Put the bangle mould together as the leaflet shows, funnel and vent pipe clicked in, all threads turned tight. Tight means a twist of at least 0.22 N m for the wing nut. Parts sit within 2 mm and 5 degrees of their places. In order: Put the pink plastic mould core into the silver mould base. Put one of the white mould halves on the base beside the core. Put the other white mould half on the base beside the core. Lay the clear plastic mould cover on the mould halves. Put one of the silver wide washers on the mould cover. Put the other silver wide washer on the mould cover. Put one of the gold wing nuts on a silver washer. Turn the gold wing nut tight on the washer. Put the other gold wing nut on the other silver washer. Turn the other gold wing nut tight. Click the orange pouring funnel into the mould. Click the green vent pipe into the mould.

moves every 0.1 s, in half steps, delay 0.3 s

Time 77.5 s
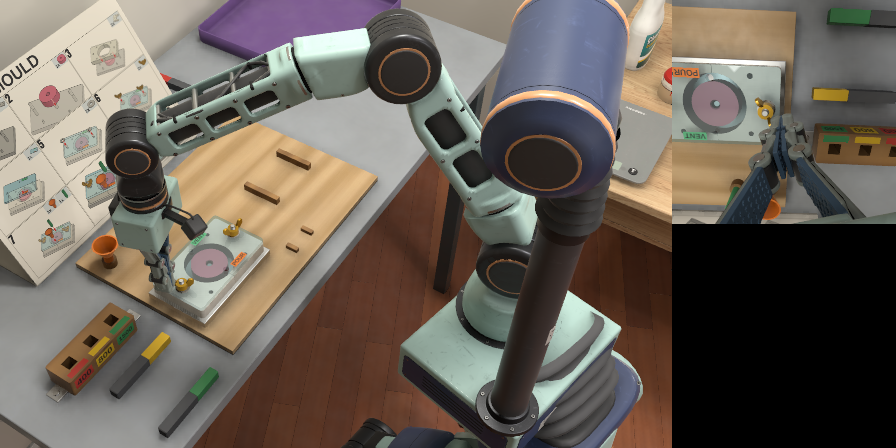C548 R438763451500600500478500402000e522666463

R550500495502484500500
R545500476500484498500
R529500461500484500500
R506500454500484500500
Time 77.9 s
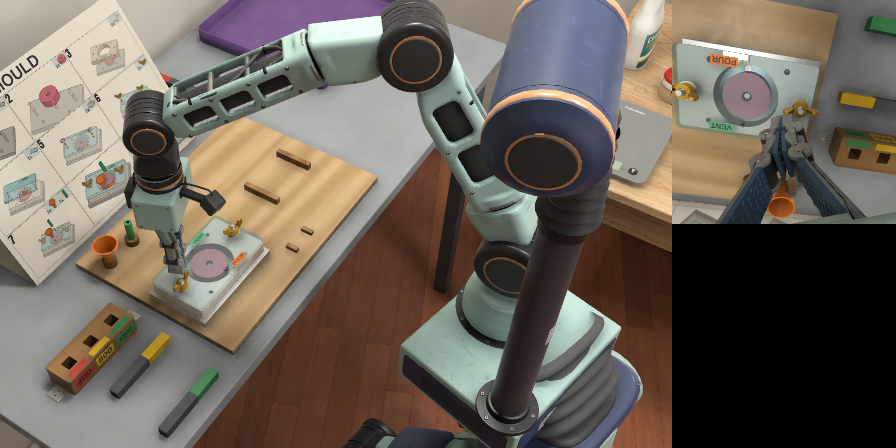C548 R443763458500600499490499401000e527664466

R489500449500484498500
R466502461500484498500
R455502480498484500500
R451500501498482502500
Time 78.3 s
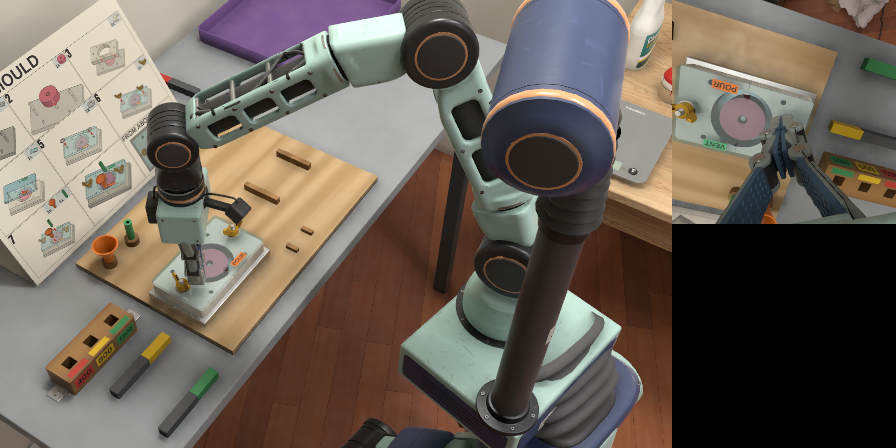C548 R450763452499600500502500400000e532661463

R455500522500482502500
R473500540500484500500
R487502549500486500500
R497500548502492502500
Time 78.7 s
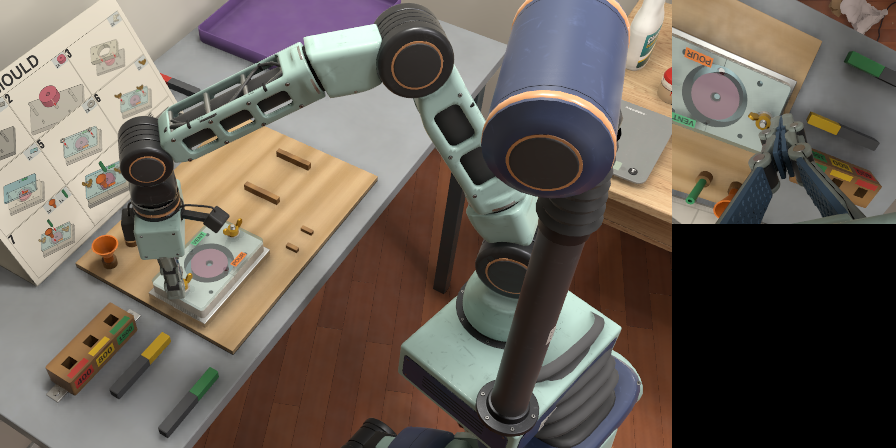C548 R441763447500600500516500401000e522666464

R506502544
R500506533
R493508517504500499522
R492512490502490498500
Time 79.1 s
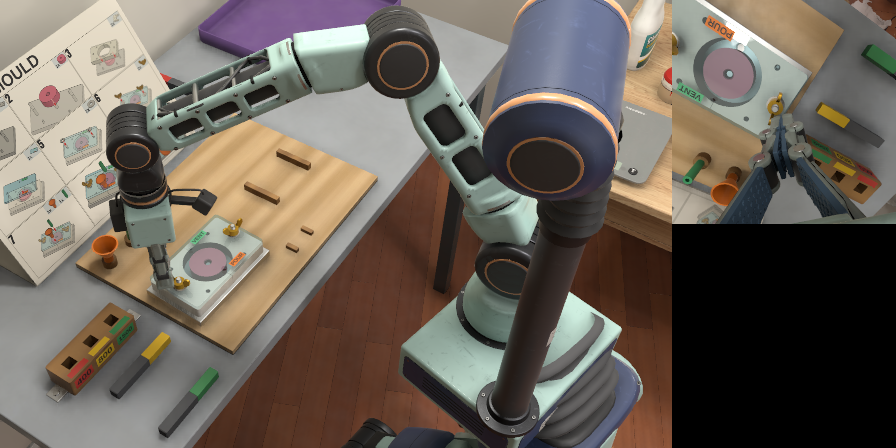C548 R438762452500600498525498403000e522667467

R497512473502478500540
R505514470500464500500
R516514480500448500522
R525512496500422500500e518494522
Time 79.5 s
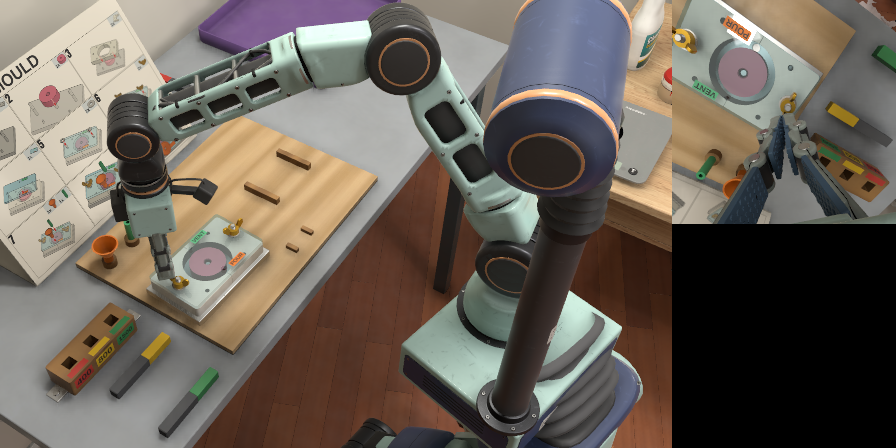C548 R438761455500600500527500404011e521667467

R531508506498400500480
R528510511498390498500
R519510509499396496500
R514512502499436494500
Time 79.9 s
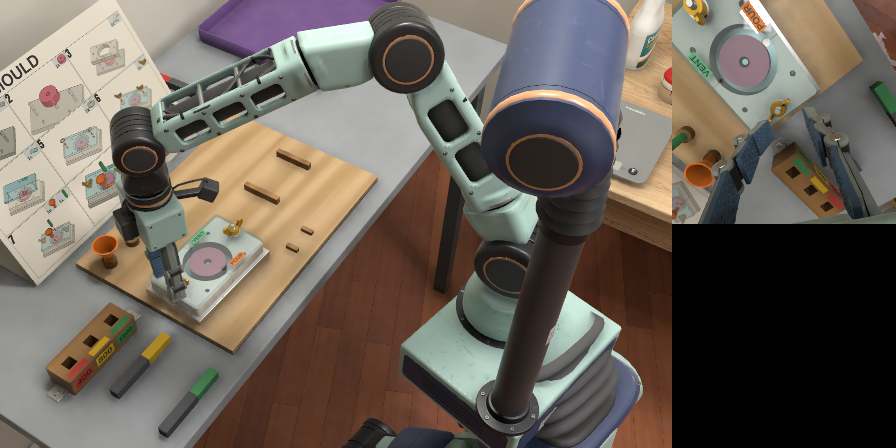C548 R440762451499600501563501422049e523667468

R509516497499476496500
hold
hold
hold
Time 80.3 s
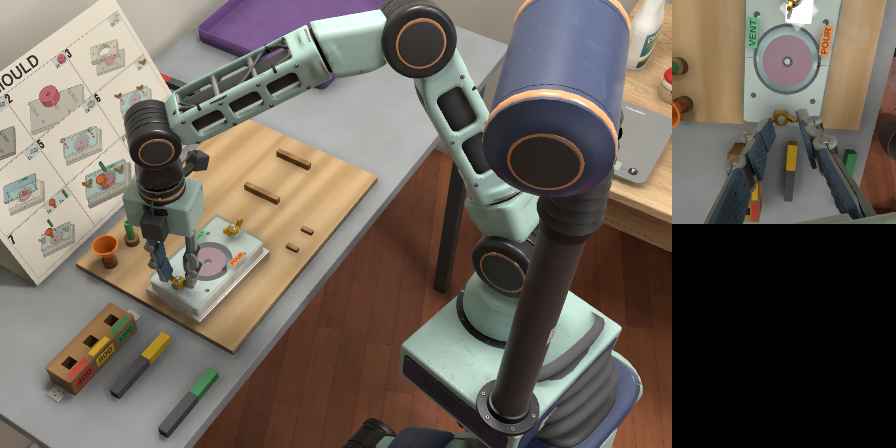C548 R443761453498600500598502480032e526666473

hold
R498502500500500500500
hold
hold
hold
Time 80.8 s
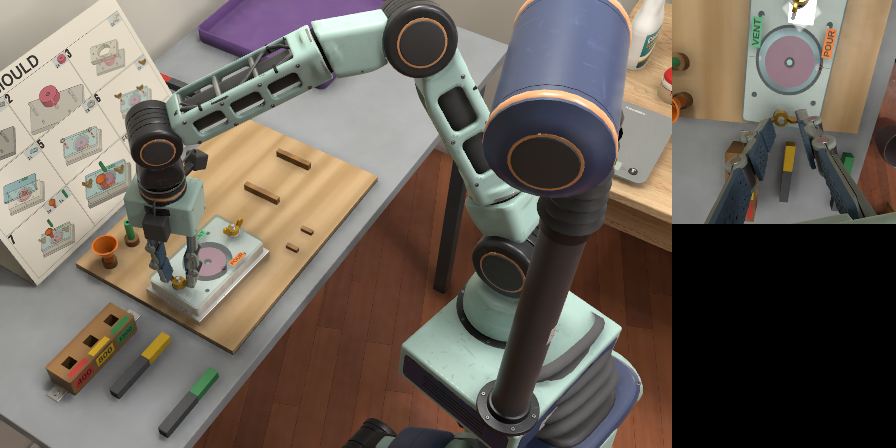C548 R443761453498600501598503482031e527666473

R500500500500500500500
hold
R500502500
hold
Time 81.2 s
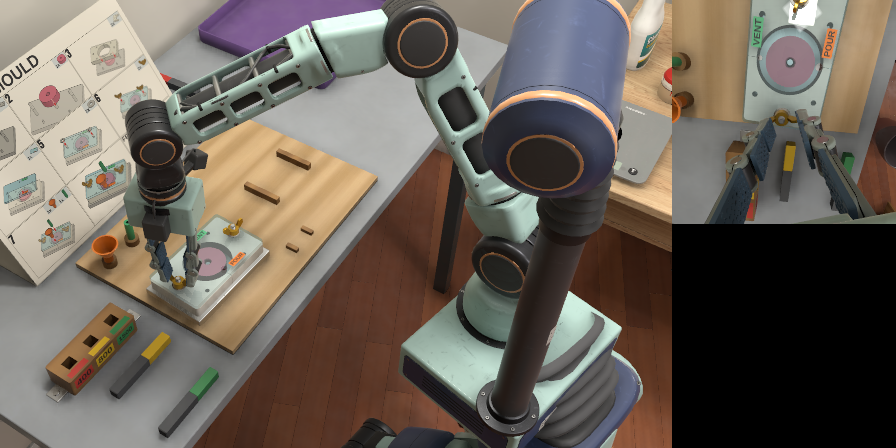C548 R443761453498600501598502482031e527666473

hold
R500500500
hold
hold
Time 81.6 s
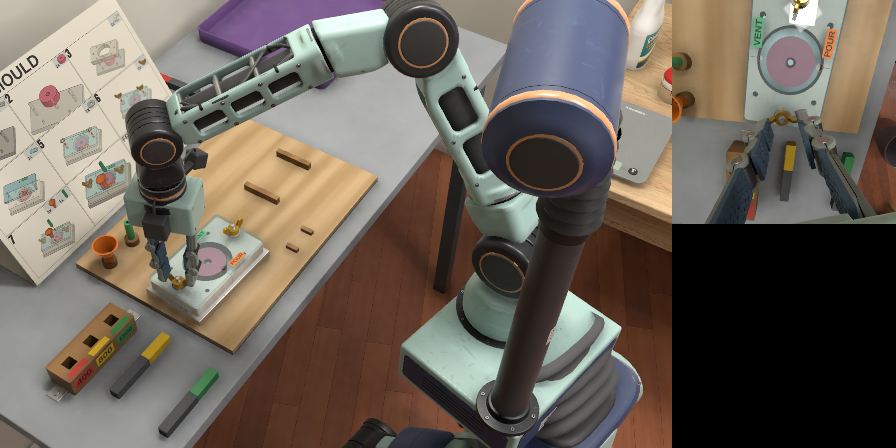C548 R443761453497600501598503482032e527666473

hold
R500500500500500500519
hold
hold
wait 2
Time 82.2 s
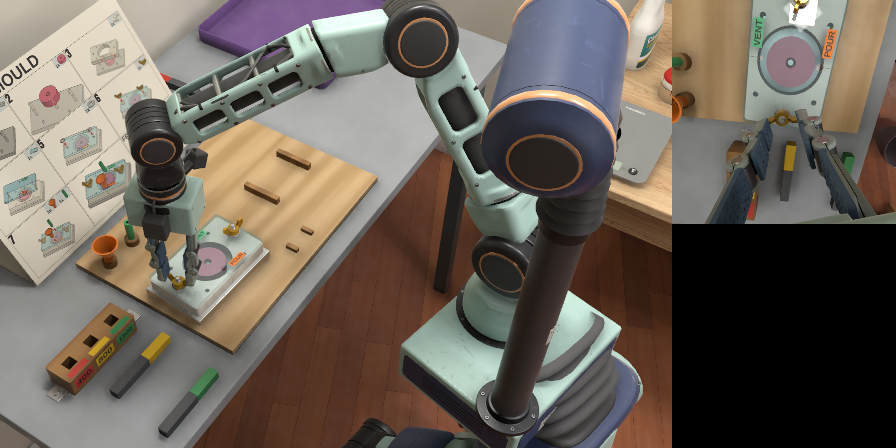C548 R443761453497600501598503482034e527666473

hold
R500504500499490496500
R502514500499466494500
R502520500499440496500
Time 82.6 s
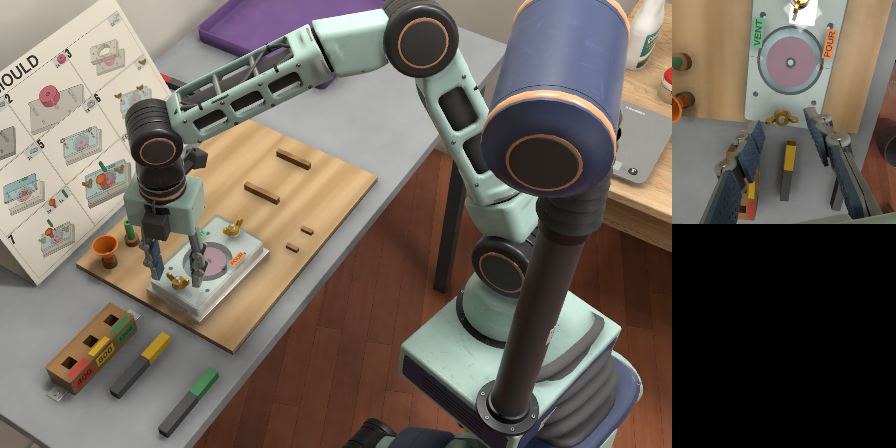C548 R443761453497600501598503482051e527666473

R500512502500414498500
R497502506500406500500
R495500505500420500500
R497500504500444500479
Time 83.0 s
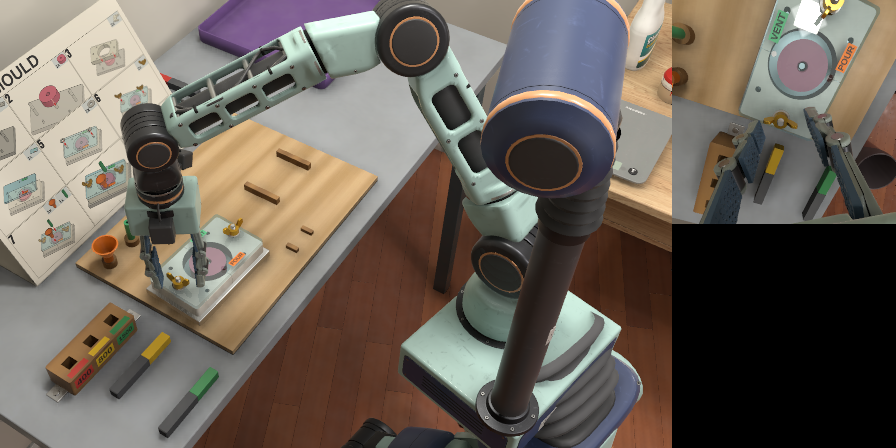C548 R443763453500600500597500524051e524669477

R498502500500474500500
R500500500
hold
R500500500
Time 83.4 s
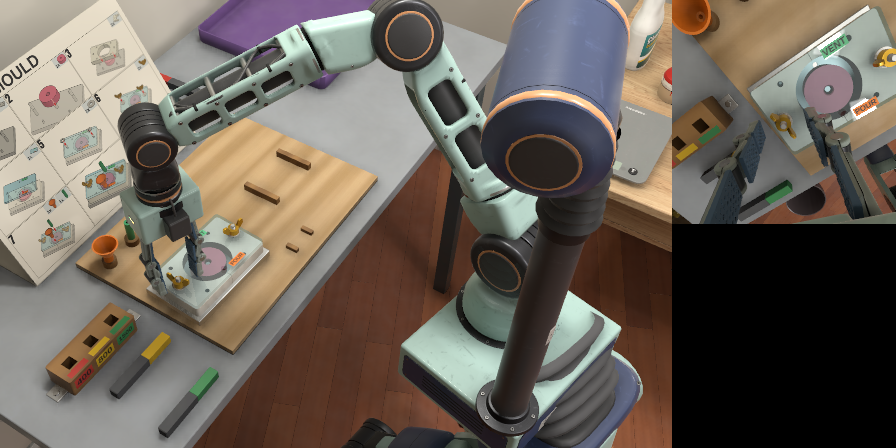C548 R442763454500600500578500562047e523671481

hold
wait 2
R500500500500544500492
R500500500500586500500
R500498500500602500500
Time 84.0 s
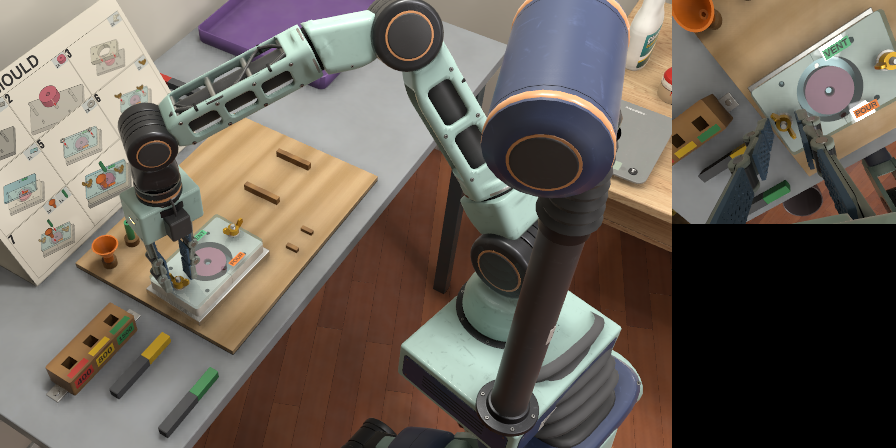C548 R442763454500600500578500563030e523671481

R500498500500604500500
R500498500500606500500
R500498500502602500500
R500500500500496500500
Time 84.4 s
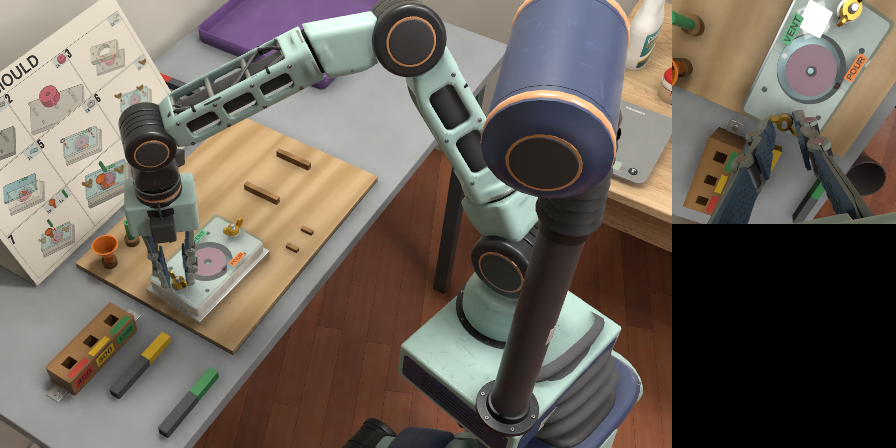C548 R442764454500600500600500507025e524669477

hold
hold
hold
hold
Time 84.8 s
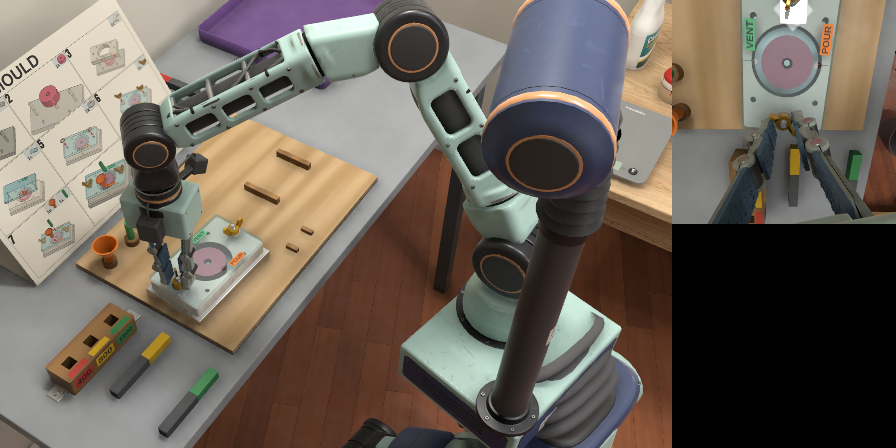C548 R442763454500600499598500480022e524667473

R500500500500500500508
R500500500
hold
hold
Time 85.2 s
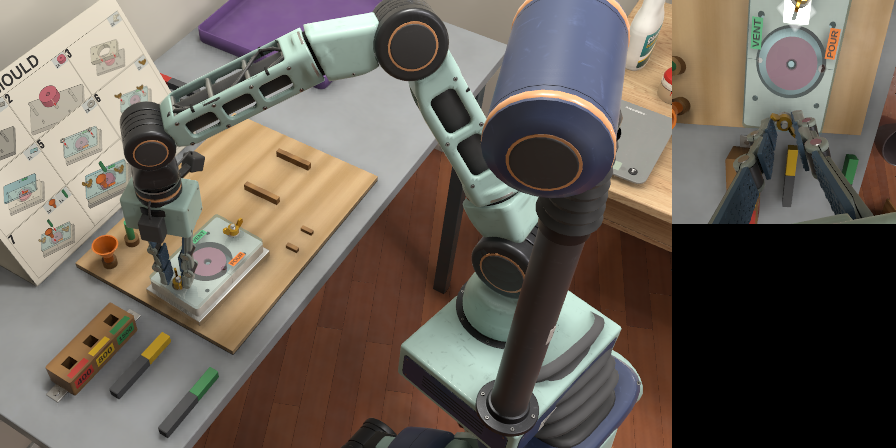C548 R442763454500600499598500480022e524667473

hold
hold
R500500500500500500492
hold
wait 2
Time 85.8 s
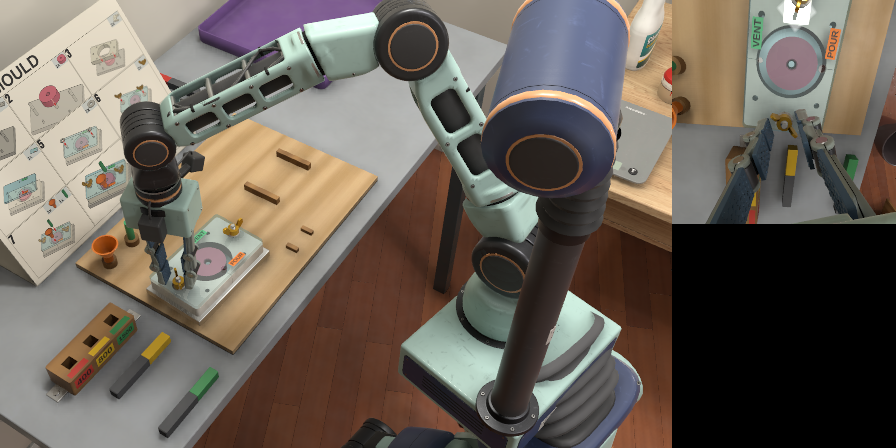C548 R442763454500600499598500480030e524667473

R500500500500502500500
R500500500500510500500
R500500500500518500500
R500500500500516500500
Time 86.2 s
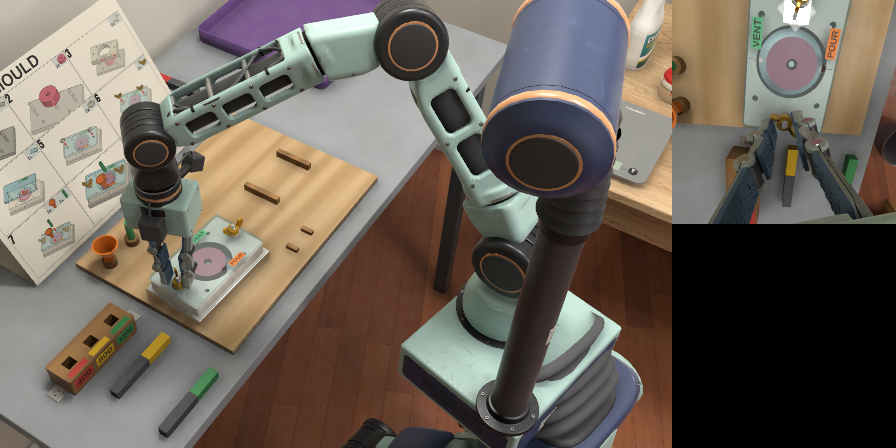C548 R442763454500600499598500480022e524667473

R500500500500510500500
R500500500500506500500
hold
hold
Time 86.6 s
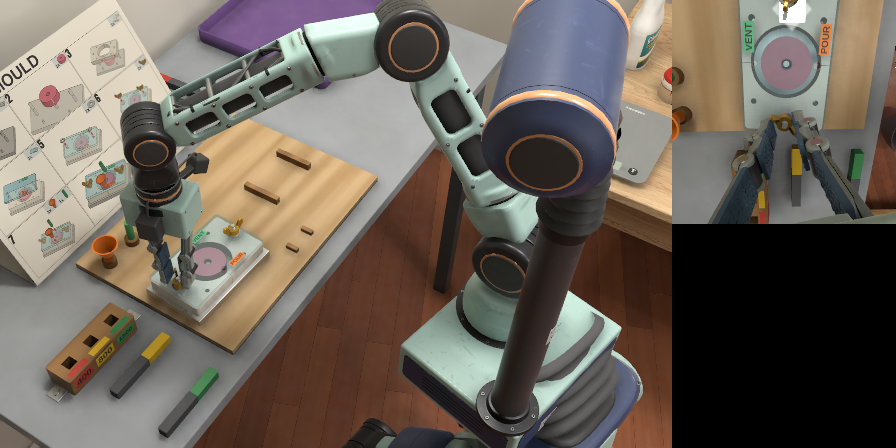C548 R442763454500600499595500470023e525667473

R500500500500502500508
hold
hold
hold
hold
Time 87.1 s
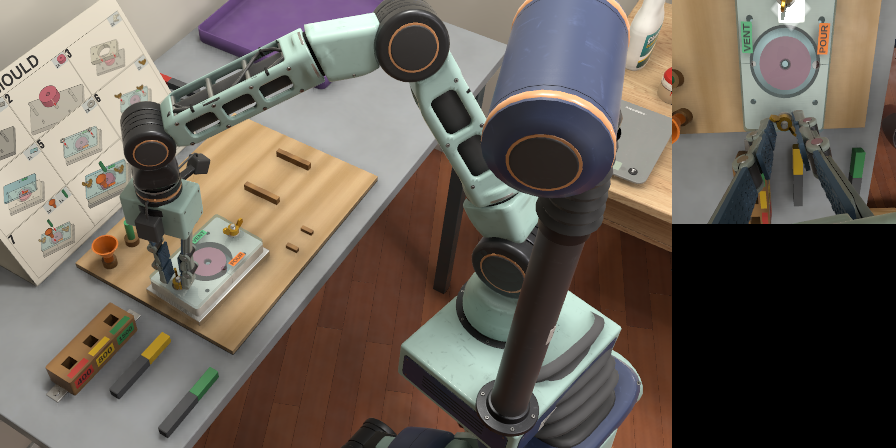C548 R442763454500600499595500469024e525667473

hold
R498476502
R487456506502500500507
R450466528502498500500
R412492549500496500517
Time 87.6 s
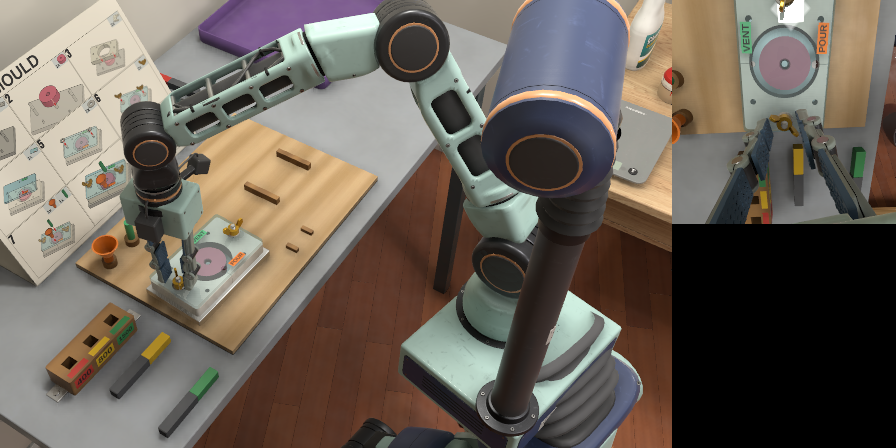C548 R442762454500600499595500468031e525667472

R393512562498496498500
R393516562500494500506
R407516554
R427516542502496502500
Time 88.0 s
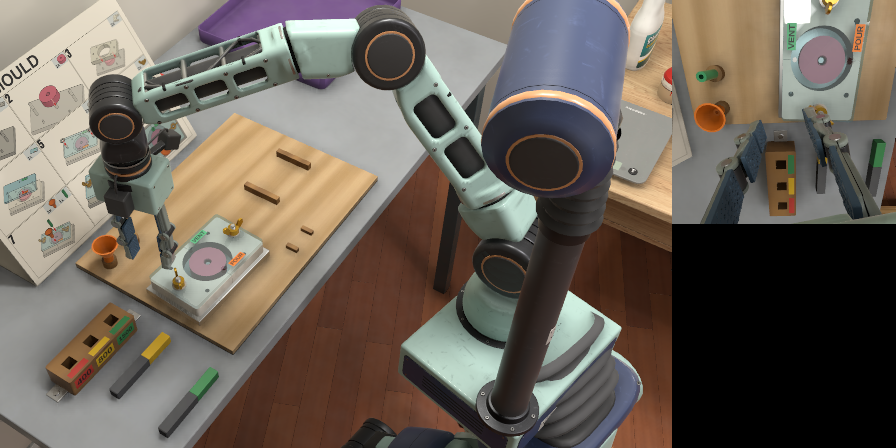C548 R429757461500600500595500470048e518672474

R457510523502498502500
R482506509
R495500503
hold
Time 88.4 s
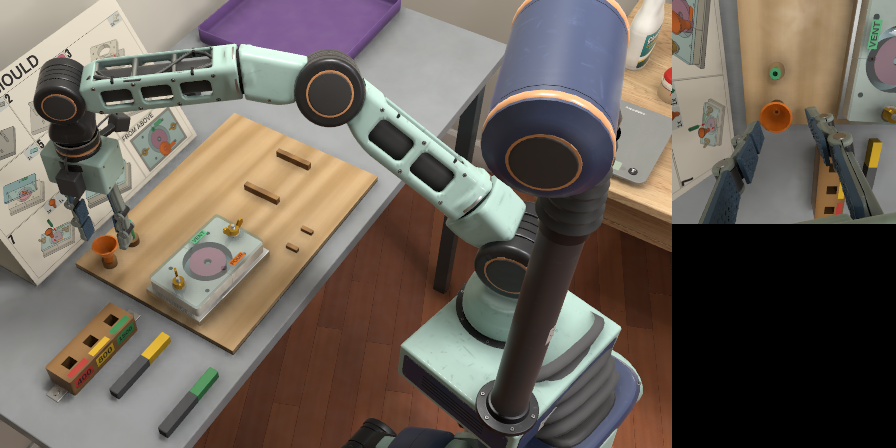C548 R411761472501600500596499473054e499692475

hold
hold
R502514500
R502528500
R500532500
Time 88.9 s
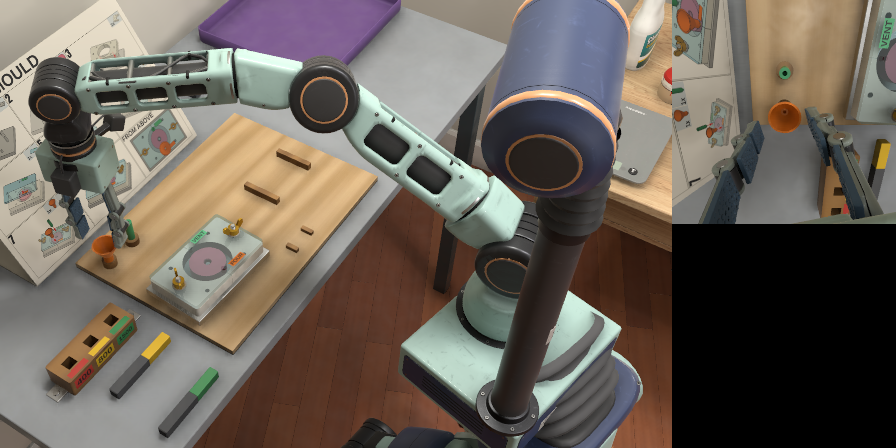C548 R410761472500600500596500473054e498692475

R500526500
R500514502
hold
hold
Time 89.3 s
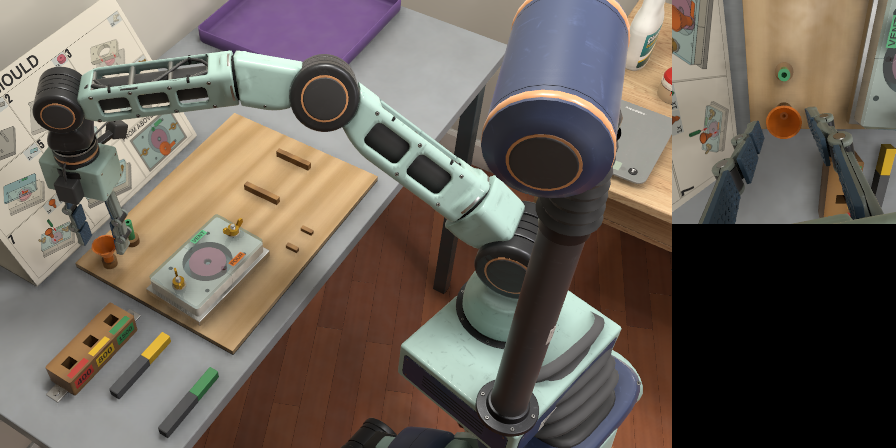C548 R411765472500600500596500473054e499692476

R500500500500500500474
hold
hold
hold
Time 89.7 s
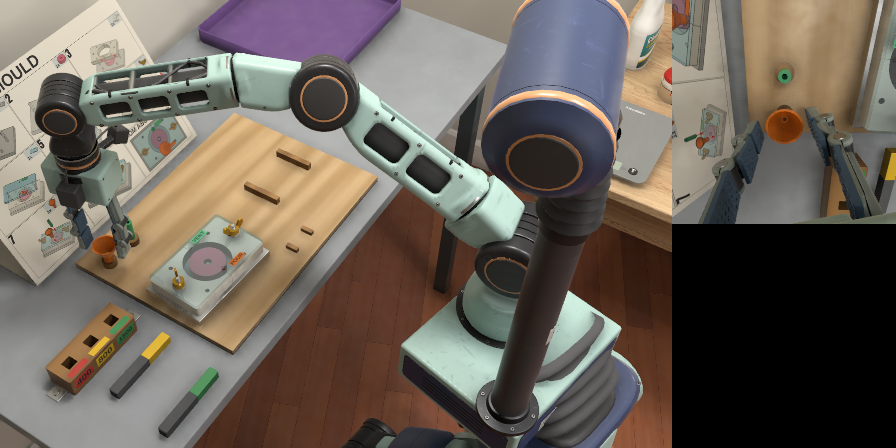C548 R411767472500600500596500473054e498692476

hold
hold
hold
hold
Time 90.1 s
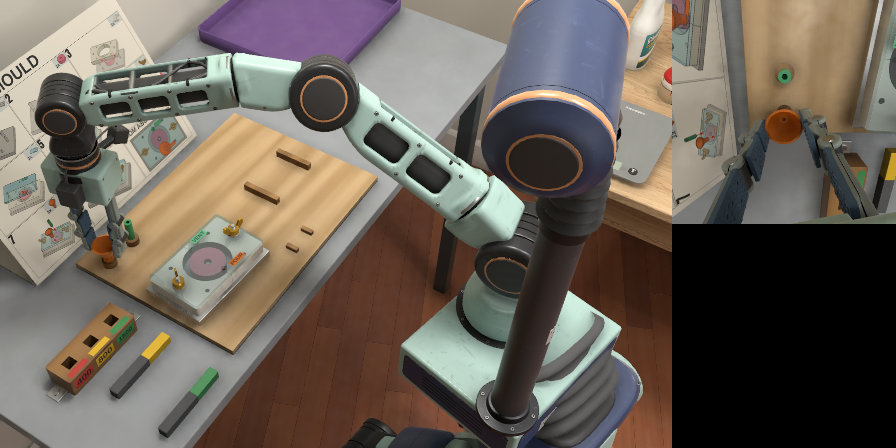C548 R411767472500600500596500473039e498692476

R500476500
R504448499
R517420495
R536410492500502500500
R569424488
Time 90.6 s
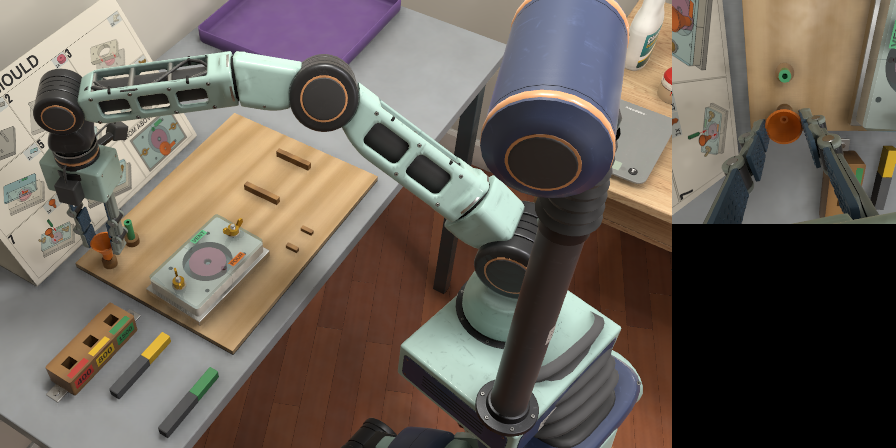C548 R411762472500600500596500473039e499691475

R599450481498504498500
R614480478498504498500e604416509
R616504476500504498500
R612524477500504498500
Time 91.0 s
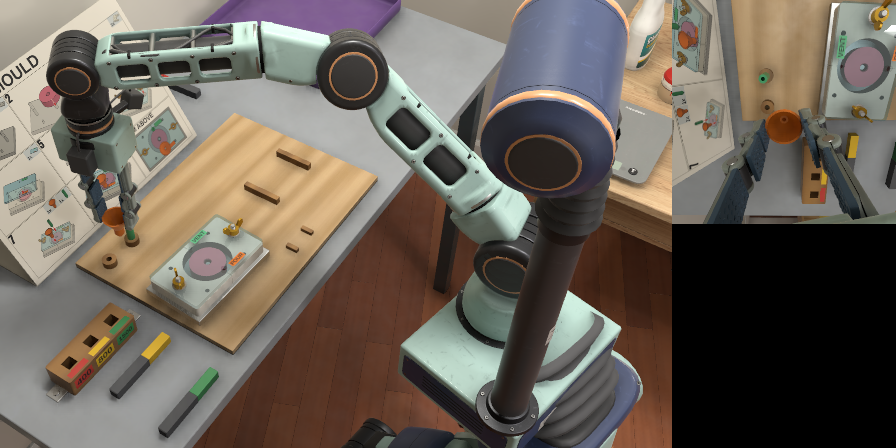C548 R425746470499600500596501471039e513676475

R606536476498504498500
R582538482
R559534488498502498500
R536526494
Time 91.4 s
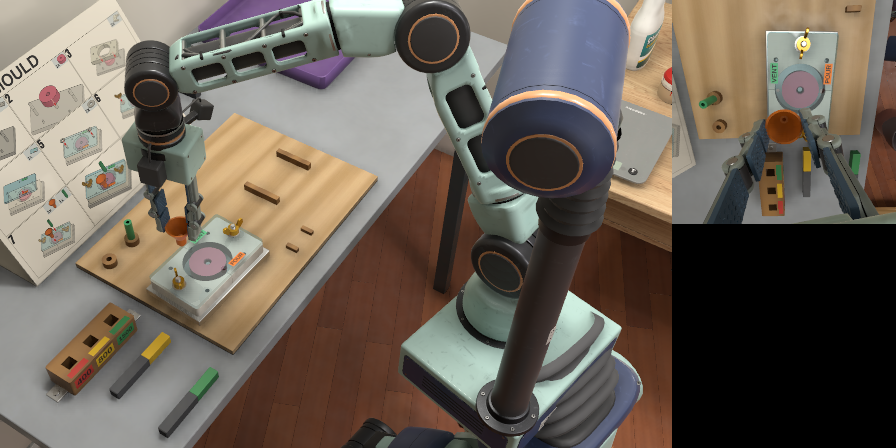C548 R446749465499600501595501468039e531664473

R519516497
R509508497
R506504499
hold
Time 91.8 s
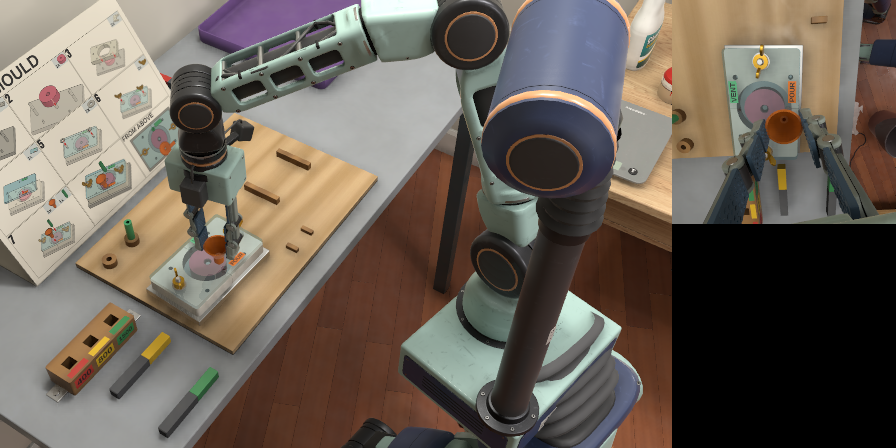C548 R458755463500600500594500467039e542658469

R500502500
hold
R500500500
hold
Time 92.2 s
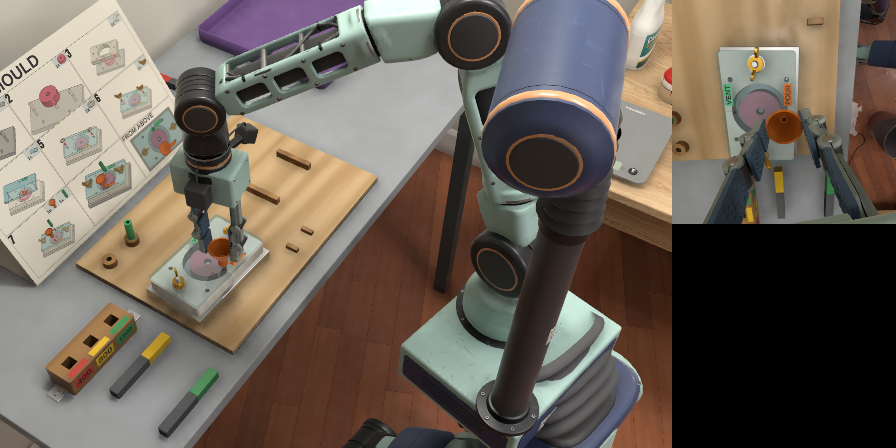C548 R459756463500600500594500467039e542658468

R500502500
R500504500
R500506500
R500506500
R500508500
R500508500
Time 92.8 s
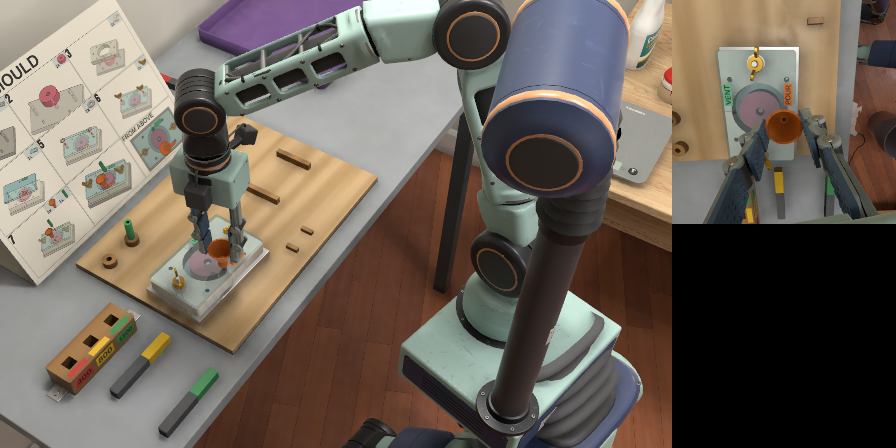C548 R459757463500600500594500467039e542658469

R500510500
R500510500
R500510500
hold
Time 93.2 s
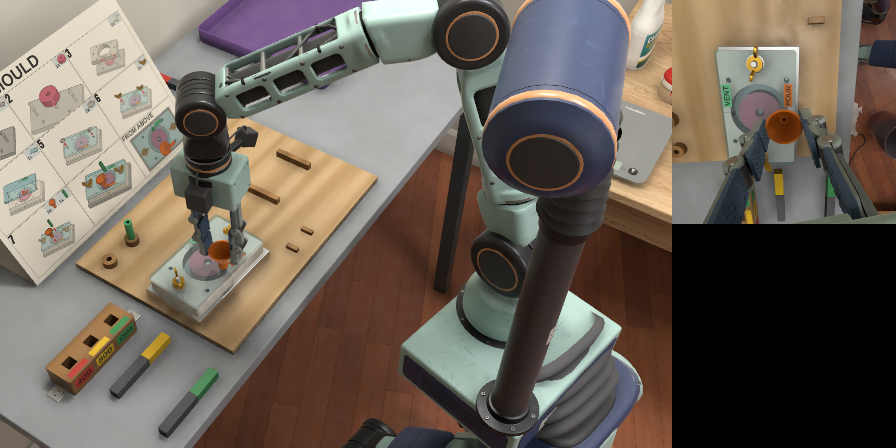C548 R459758463500600500594500467039e542658469

hold
R500512500
R500514500
R500516500
R500518500
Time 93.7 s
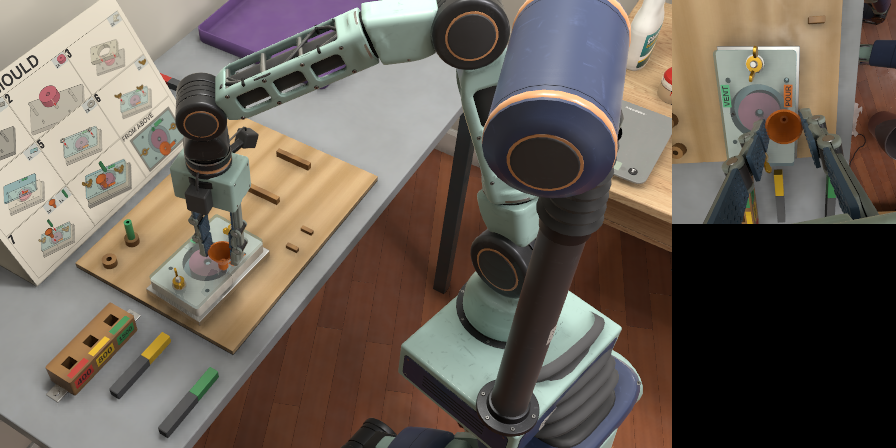C548 R459758463500600500594500467039e541658469

R502518500
R502516500
hold
hold
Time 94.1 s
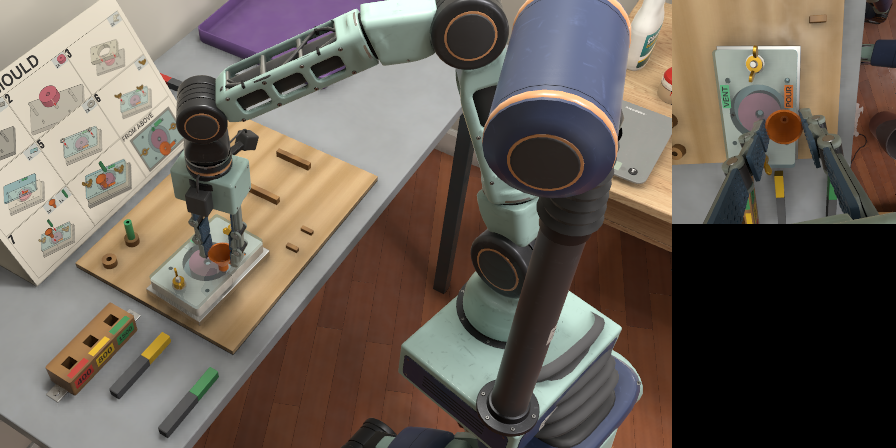C548 R459760463500600500594500467039e541658469

R502510500
R500506500
R500500500
R500496500
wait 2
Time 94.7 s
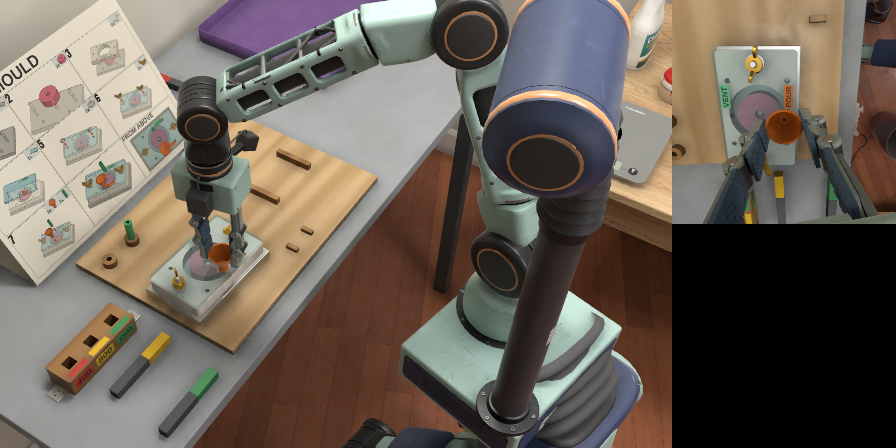C548 R459760463500600500594500467039e541658469

R500500500
hold
hold
hold
R500500500500500500513
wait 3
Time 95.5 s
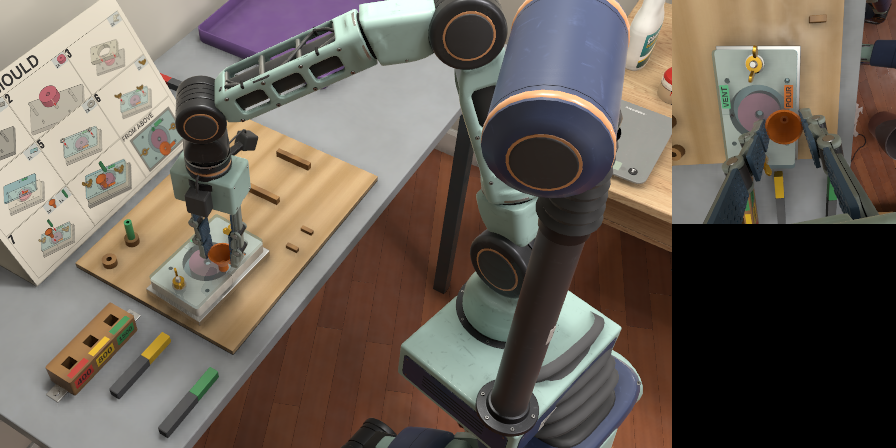C548 R459760463500600500594500467039e541658469

hold
hold
R500474500
R491452504500498500496
R457464523500496500500
